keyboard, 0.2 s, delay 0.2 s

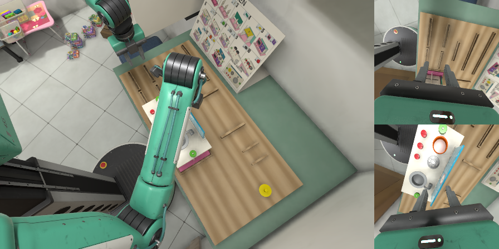R -31 570 261, -1 100 1, 41 0 91, 46. L -225 601 493, 0 100 0, 86 0 51, 40. Base. Camera 1620, -5 93 35, 100 6 0

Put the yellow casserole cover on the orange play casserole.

R> d43 s35 e5 x6
